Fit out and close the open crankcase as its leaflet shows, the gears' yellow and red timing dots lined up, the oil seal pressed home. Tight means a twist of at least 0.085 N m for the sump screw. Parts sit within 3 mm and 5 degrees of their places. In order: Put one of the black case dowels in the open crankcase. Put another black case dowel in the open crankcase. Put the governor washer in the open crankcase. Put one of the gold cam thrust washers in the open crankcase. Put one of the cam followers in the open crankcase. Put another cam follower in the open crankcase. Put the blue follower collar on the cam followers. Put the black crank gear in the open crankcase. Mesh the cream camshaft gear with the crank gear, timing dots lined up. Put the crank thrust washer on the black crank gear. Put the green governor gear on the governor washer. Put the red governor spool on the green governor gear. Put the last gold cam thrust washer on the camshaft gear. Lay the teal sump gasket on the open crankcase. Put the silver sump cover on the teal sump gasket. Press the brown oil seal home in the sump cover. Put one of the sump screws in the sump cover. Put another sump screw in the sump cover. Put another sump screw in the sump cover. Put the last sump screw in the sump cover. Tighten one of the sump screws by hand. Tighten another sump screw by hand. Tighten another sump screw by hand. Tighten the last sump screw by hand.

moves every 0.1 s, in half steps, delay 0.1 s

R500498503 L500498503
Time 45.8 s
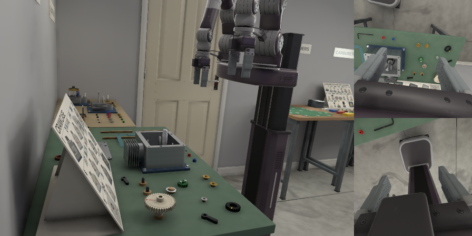C513 R528534586500600500474500597094e547416613 L552515496500600500525500403094e580406534

B502503501
B508510503
B517520505
B525530507
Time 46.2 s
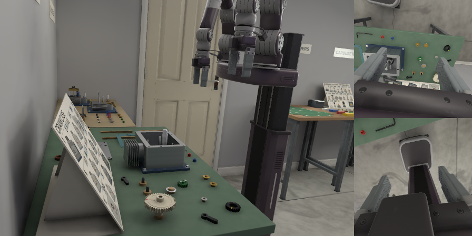C513 R528534584499600499474501597094e546416611 L552514494500600500526500403094e579406532

B531538510
B535544512
B538548512
B539549512
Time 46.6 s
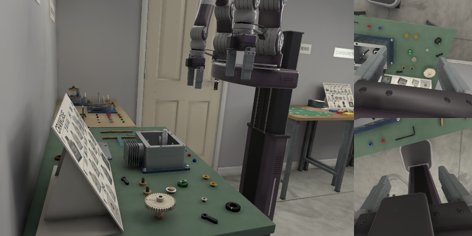C513 R519534560500600500471500596094e538416591 L546515471500600500529500404094e573406513

B538547512
B535544512
B531538510
B525531508
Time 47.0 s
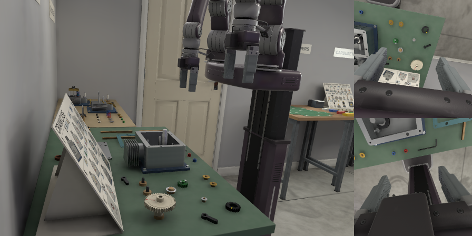C513 R510534533500600500468500595094e528416565 L540515445500600500532500405094e566406488

B518522506
B510512503
hold
R503498510
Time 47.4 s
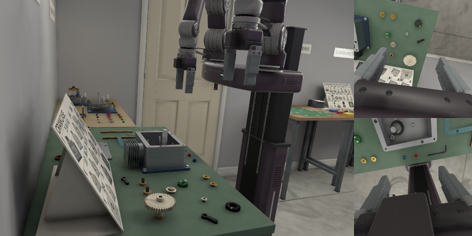C513 R507534522500600500466500594094e523416552 L538515434500600501534500406094e563406477

hold
hold
hold
hold
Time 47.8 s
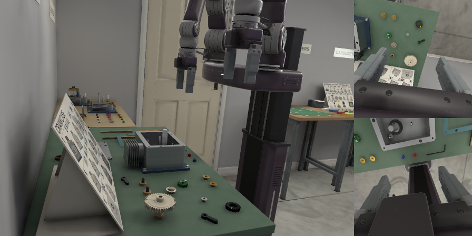C513 R507534524500600500466500594094e523416552 L539515436500600500534500406094e562406476

hold
hold
L503496507
hold
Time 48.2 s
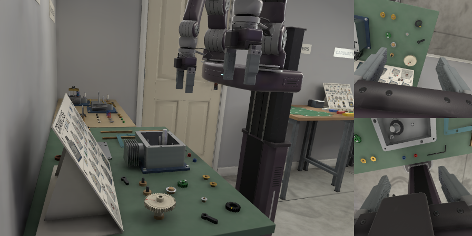C513 R507534523500600500466500594094e523416552 L538515435500600500534500406094e562406476

R498498506500502500460 L496500502500500500460
R495496511500504500460 L487504505500500500460
R486508530500512500460 L472522512499500502460
R476532554500522500500 L455552519499498502474
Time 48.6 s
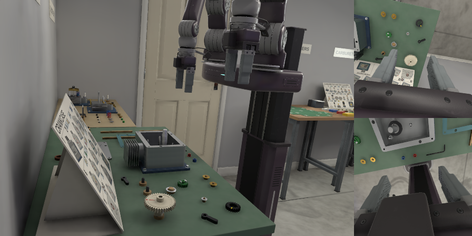C513 R506534525500600500469500595094e523416553 L536516436500600500534500406049e562406476

R471550572500530500500 L438574525
R468558583500534500470 L433584526500498500500
R472562588502538501500 L433586526
R478562590502538501500 L433584526499498502500
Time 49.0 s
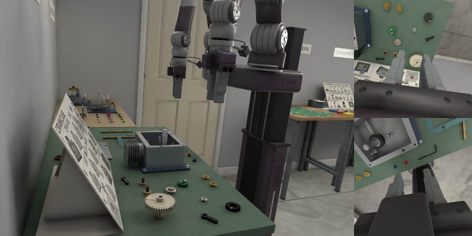C513 R500545540501600500491500600040e514420554 L524533440501600500535500406032e550413468

R488564594502538501500 L433586526
R495562594499538502500 L434584527499498502500
R500562593499538502500 L434584527
R505562594502538501500 L434584527500498503500
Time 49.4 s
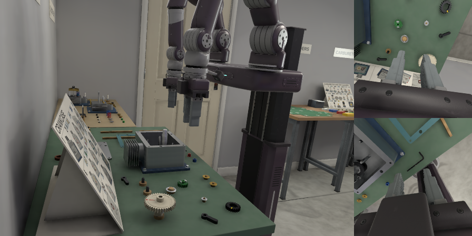C513 R496561562501600499523500597040e495435562 L507554446501600500536499407032e529432463

R510560590502538501500 L433586526
R516556582502534501500 L433586526499498502500
R514546566500526503500 L433586526499498502500
R513532548502518501500 L433586526499498504500
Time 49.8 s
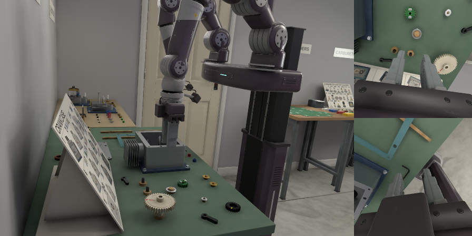C513 R498573578501600499545500589040e485446574 L494571451502600500538499407032e518445463

R509518529502512501500 L434584524499498504500
L435580523500498503500
L447572519
L466556513
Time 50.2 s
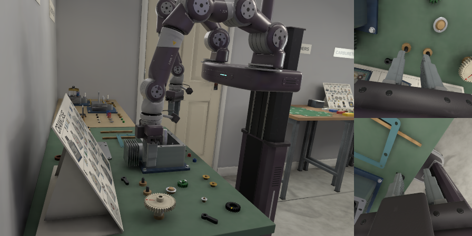C513 R499576583500600500551500586040e482452582 L480589456501600500539500408032e507465467

L484534506
hold
L500500500499498502500
L502498501
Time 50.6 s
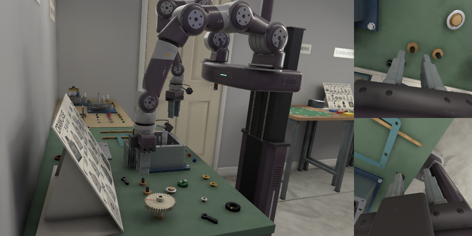C513 R499576583500600500551500586040e482452581 L477595457500600500539500408032e505474468

hold
hold
hold
hold
R504498501 L503496500
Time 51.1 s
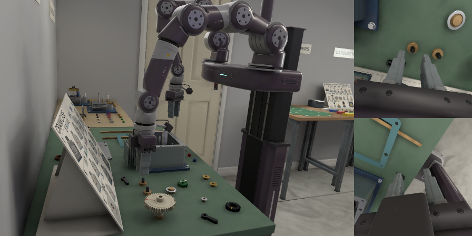C513 R499576583500600500551500586040e482452581 L477595457500600500540500408032e505474469

hold
R502498501
hold
hold
L507506505500500500487
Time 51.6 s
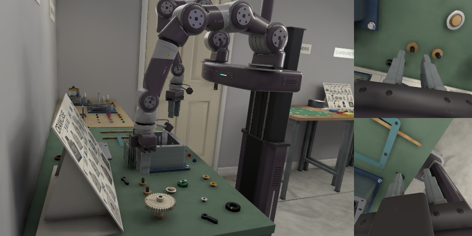C513 R499576583500600500551500586040e482452581 L477595457500600500540500408032e505474468

L509512509
L507514507
L503514502
L502522501
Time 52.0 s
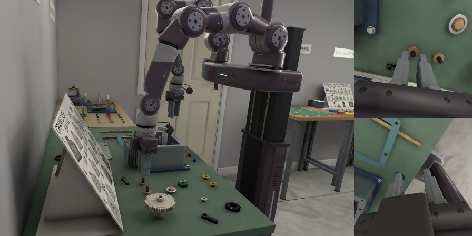C513 R499576583500600500551500586040e482451581 L478598458500600500540500408019e505477469

L502528501
L503528500
L503524500
L502514501
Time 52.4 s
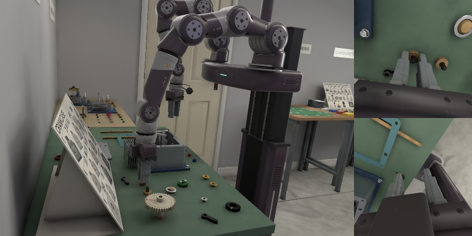C513 R499576583500600500551500586040e482451581 L478604458500600500540500408019e505481469

hold
hold
hold
L502496501
L502490501
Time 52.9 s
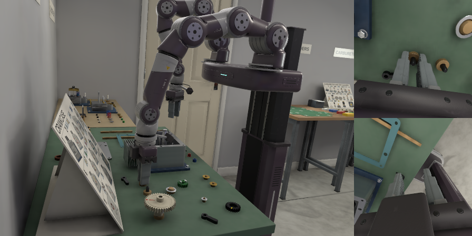C513 R499576583500600500551500586040e482452581 L478605458500600500540500408019e505483469

hold
hold
hold
L503498500500500500481
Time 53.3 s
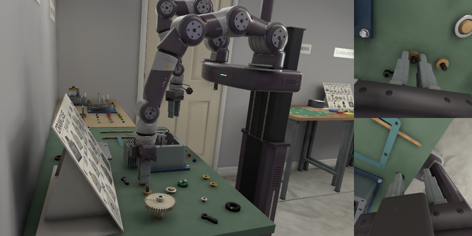C513 R499576583500600500551500586040e482451581 L478603458500600500540500408019e505482469

hold
L500498500
hold
hold
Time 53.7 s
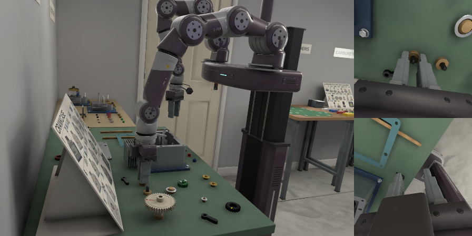C513 R499576583500600500551500586040e482451581 L478603458500600500540500408009e505482469

hold
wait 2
L503486500
L503468500
L504450508
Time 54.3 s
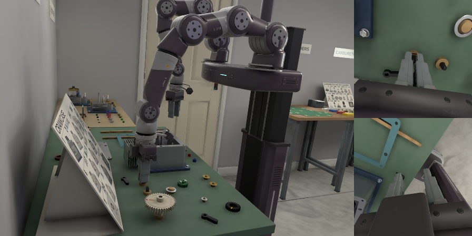C513 R499576583500600500551500586040e482452581 L478602458500600500540500408008e505481469

L508440520500502500500
L514434539
L519432560
L522432577501502498500
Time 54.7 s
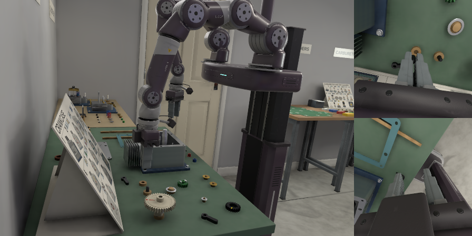C513 R499576583500600500551500586040e482452581 L479590462499600499539500408008e505468472

L524432583
L526436584501502498500
L528442588
L528448593503502500500
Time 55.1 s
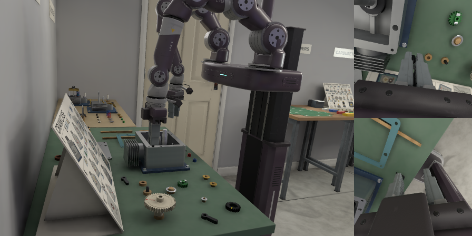C513 R499576583500600500551500586040e482452581 L485574482500600499538499407008e507449488

L528454596503502500500
L530466600501504498500
L531484602
L529502604
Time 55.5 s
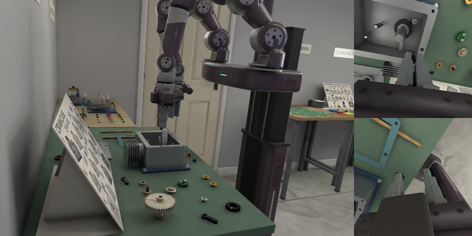C513 R499576583500600500551500586040e482452581 L490566500500600499536499407008e510442499

L529520601502502501500
L528532596
L525538586503502500500
L521538564
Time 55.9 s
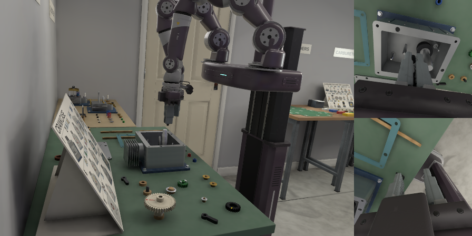C513 R499576583500600500551500586040e482451581 L495570521500600499535499406008e512444517

L513536536
L506528516
hold
L503502500
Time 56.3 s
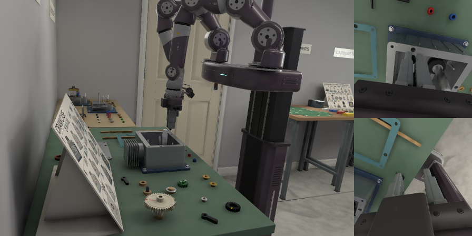C513 R499576583500600500551500586040e482451581 L498578530500600500534500406008e511451525

hold
hold
L503498500
L503498500
L509500501
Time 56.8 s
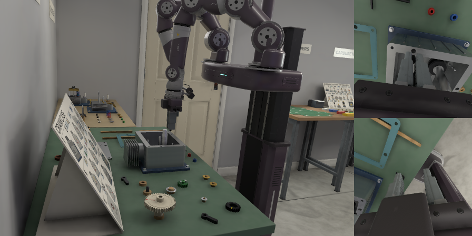C513 R499576583500600500551500586040e482452581 L498578531500600500534500406008e511451525

L512504504
L509502504
L504500501
hold
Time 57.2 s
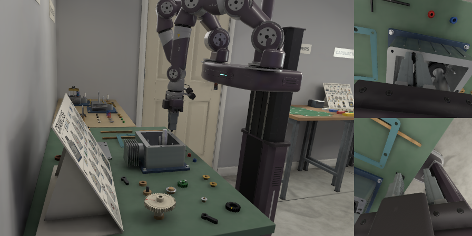C513 R499576583500600500551500586040e482452581 L499578531500600500534500406008e511452526

hold
L502506497
L502514497
L503516500
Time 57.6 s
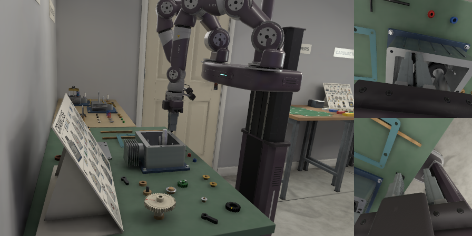C513 R499576583500600500551500586040e482451581 L499580531500600500534500406008e511452526

L503514500
L501514498
L501514498
L503508500
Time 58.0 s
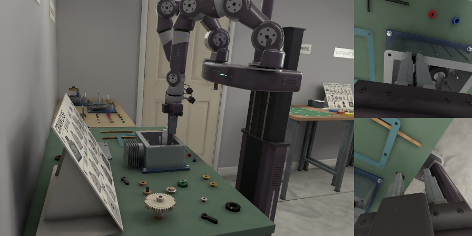C513 R499576583500600500551500586040e482451581 L499583531500600500534500406008e510456526

hold
hold
L503500500500502500512
hold
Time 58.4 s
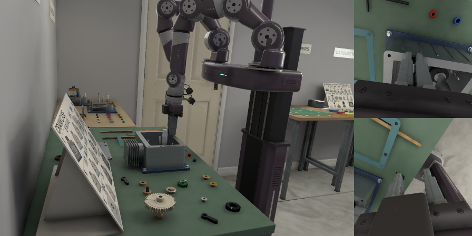C513 R499576583500600500551500586040e482452581 L499584531500600500534500406008e510457526

hold
hold
L504490498
L504472498
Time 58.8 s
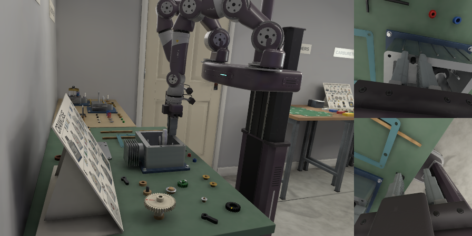C513 R499576583500600500551500586040e482452581 L499584531500600500534500406020e510457526

L501458488500500500512
L496454470
L492454448
L489452426
